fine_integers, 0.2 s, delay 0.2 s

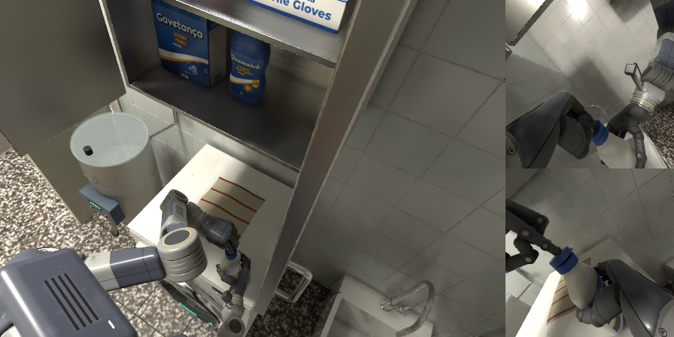R 447 -25 116, 40 85 -34, 91 -42 0, 69, tips 16 11 124, 21 95 126, 4 95 125, -13 96 121, -28 93 107. L 447 -33 228, 6 -53 -85, -10 84 -53, 0, tips 21 -44 80, 18 -48 124, 6 -44 74, -10 -40 66, -22 -39 60. Camera 100 -232 1187, 56 26 -79, 51 -86 8
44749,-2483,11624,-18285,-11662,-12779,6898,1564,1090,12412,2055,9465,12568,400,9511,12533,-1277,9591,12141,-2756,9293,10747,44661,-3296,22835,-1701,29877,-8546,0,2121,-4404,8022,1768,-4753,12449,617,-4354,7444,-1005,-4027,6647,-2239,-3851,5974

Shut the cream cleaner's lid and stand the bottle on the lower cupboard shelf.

44737,-2455,11618,-18322,-11649,-12762,5437,1472,3803,12011,2006,8263,12723,399,8418,12536,-1180,8991,12241,-2761,9297,10745,44604,-2770,21001,-1699,29870,-8557,0,2129,-4463,8103,1707,-4757,12464,598,-4335,7414,-1007,-4027,6637,-2237,-3851,5966
